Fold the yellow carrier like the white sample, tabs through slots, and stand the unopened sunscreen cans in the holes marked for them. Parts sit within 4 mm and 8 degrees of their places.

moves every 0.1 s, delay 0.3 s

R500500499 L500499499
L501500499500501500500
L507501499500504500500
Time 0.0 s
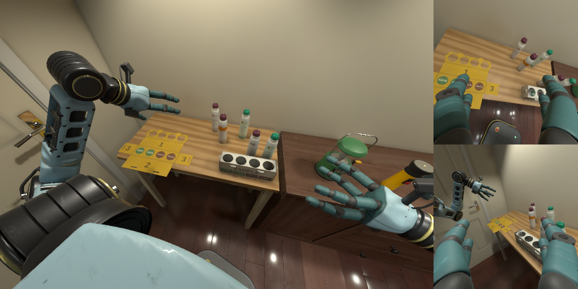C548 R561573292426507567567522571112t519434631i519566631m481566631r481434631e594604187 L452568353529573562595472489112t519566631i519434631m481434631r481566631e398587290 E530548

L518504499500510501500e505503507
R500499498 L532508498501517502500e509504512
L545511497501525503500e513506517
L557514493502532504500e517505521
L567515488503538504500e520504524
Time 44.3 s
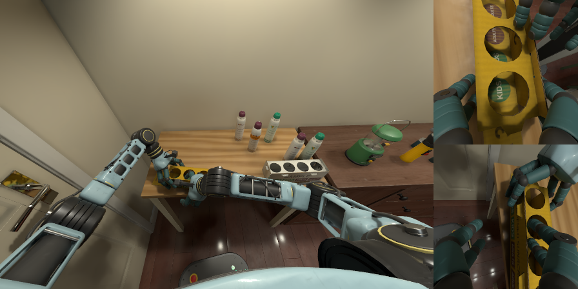C548 R473634313449581529508471595072t519456631i519544631m481544631r481456631e576603289 L455644332546584469478477405092t519552631i519443631m481447631r481550631e417592273 E488548

R500499499 L496495499509493495500t500499500m500492498
L494492498511492494500m500498499
L494491497512492494500m500506500
Rm500494500 L494491497513492494500m500511501
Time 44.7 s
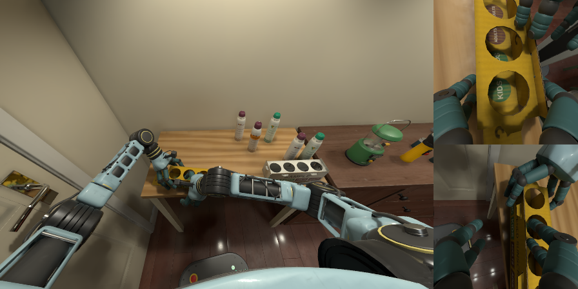C548 R473633312449581529508471595072t519456631i519544631m481543631r481456631e575603289 L454644331548584473480481404088t519552631i519448631m481440631r481551631e415593271 E488548

Rm500496500 L495492498510493495500
L497495499506496497500
Rm500497500
Rm500498500
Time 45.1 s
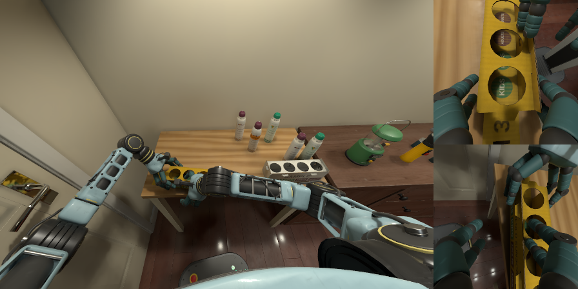C548 R473633312449581528508472596072t519456631i519544631m481540631r481456631e576603289 L453641331555583491489496401086t519552631i519449631m481445631r481551631e408597262 E488548

Rm500499500 Lt500494500i500510500m500511500r500490500
hold
Rm500499500 Li500504500r500496500
Rm500501500 Lt500494501i500504500m500504500r500496500
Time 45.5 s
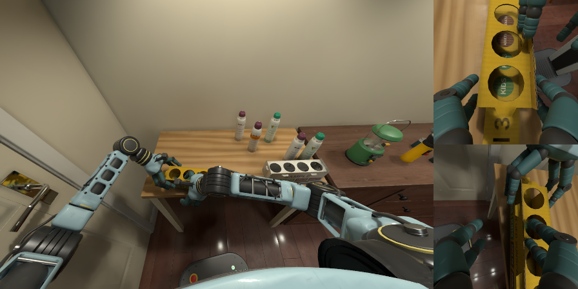C548 R473633312449581528508472596072t519456631i519544631m481541631r481456631e576603289 L452640331557582495491500400086t519552631i519449631m481449631r481551631e406598259 E488548

Lt500497500
Rm500501500 Lt500493501i500510500m500509500r500489500
Rm500502500 Lt500489500i500518499m500518499r500482499
Lt500486500i500521498m500523498r500478498
Rm500502500 Lt500487499
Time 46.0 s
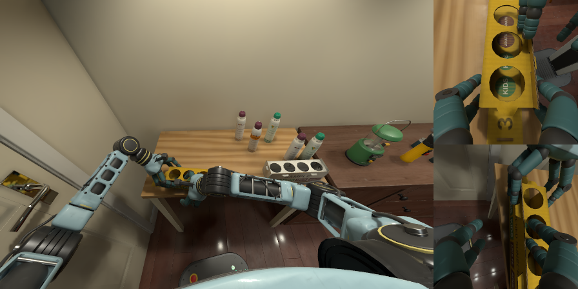C548 R473633312449582528508472596072t519456631i519544631m481542631r481456631e576603289 L452640331557582495491500400070t519544631i519457631m481457631r481543631e407598259 E488548

Rm500502500
R501500499
hold
Rm500501500
hold
R502498499t500494500i500506500m500507500r500494500 Lt500485499i500524496m500526496r500475497
R511490498t500491500i500509500m500512500r500491500e510493503 Lt500479497i500532493m500534493r500467494
R523482498499500501500m500509500 Li500533493m500535492r500466493
R540481499496501504500m500504500 Lm500534493r500467493
R554486500491501507500 Lt500481498i500531494m500532494r500469494
